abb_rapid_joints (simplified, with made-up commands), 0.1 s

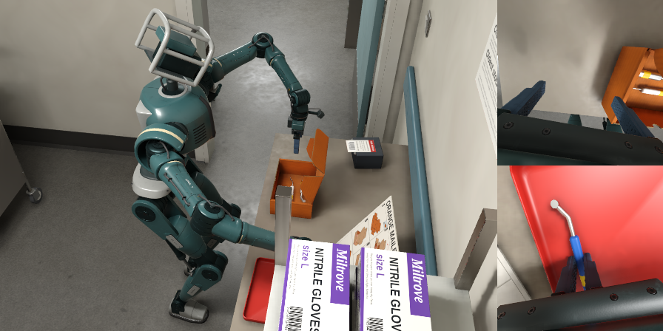R joints 86 49 -112 60 -79 68 -85, 543 -426 20, -1 0 -100, -100 -7 1, 13. L joints 103 51 -118 106 -83 66 -128, 446 226 97, 0 -10 -99, 2 -99 10, 110. Torso joints 367. Base. Camera 606 -1357 1410, -17 72 -67, 98 20 -3
T_ROB_R: MoveAbsJ [86.0,49.2,-111.6,60.0,-79.4,67.8,-84.9], v10, fine, tool0;
T_ROB_R: g_MoveTo 13.1;
T_ROB_L: MoveAbsJ [103.0,51.2,-117.5,105.9,-83.0,66.5,-128.2], v10, fine, tool0;
T_ROB_L: g_MoveTo 110.0;
Set_torso [366.5];
Set_base [0.0,0.0,0.0];

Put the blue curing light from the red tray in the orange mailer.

T_ROB_R: MoveAbsJ [88.8,50.5,-111.3,62.3,-79.9,70.2,-83.9], v150, fine, tool0;
T_ROB_R: g_MoveTo 9.7;
T_ROB_L: MoveAbsJ [103.0,51.3,-117.5,106.0,-83.1,66.5,-128.2], v10, fine, tool0;
